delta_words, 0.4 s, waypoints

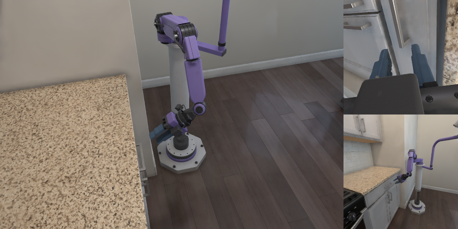R -95 789 687, -80 57 -17, -56 -82 -12, 34. Camera 882, -3 69 72, 100 4 0

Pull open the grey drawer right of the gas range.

R left 65 down 51 near 45 tipnear 1 tipleft 6
